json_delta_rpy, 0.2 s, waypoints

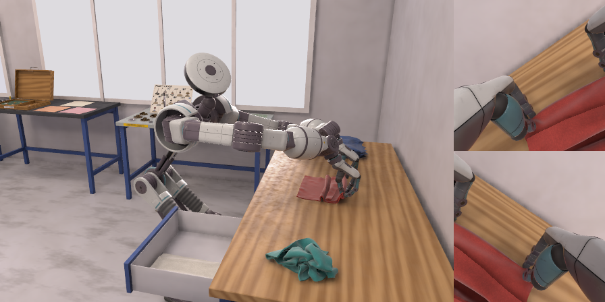R 888 -20 849, -5 -1 -100, 99 11 -5, 0, tips 22 40 153, 30 60 154, 4 58 153. L 865 209 851, -4 -1 -100, -99 -11 4, 2, tips 20 -38 153, 29 -60 154, 6 -61 155. Base. Camera 1017 -1728 1587, -38 87 -31, 92 40 0

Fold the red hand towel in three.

{"right": {"position": {"x": -0.3, "y": -0.2, "z": 51.9}, "rotation": {"roll": -0.5, "pitch": 1.3, "yaw": 0.0}, "thumb": {"thumb_x": 3.7, "thumb_y": 35.3, "thumb_z": -14.3}, "index": {"index_x": -1.7, "index_y": -22.0, "index_z": -11.2}, "middle": {"middle_x": 2.6, "middle_y": -8.7, "middle_z": -4.9}}, "left": {"position": {"x": -1.7, "y": 0.2, "z": 49.7}, "rotation": {"roll": -0.2, "pitch": 1.4, "yaw": 0.0}, "grip": 0.00, "thumb": {"thumb_x": 5.9, "thumb_y": -36.4, "thumb_z": -14.1}, "index": {"index_x": -0.9, "index_y": 22.9, "index_z": -11.3}, "middle": {"middle_x": 1.3, "middle_y": 12.1, "middle_z": -6.7}}, "base": {"forward": -0.1, "left": 0.0, "turn_left": 0.0}}
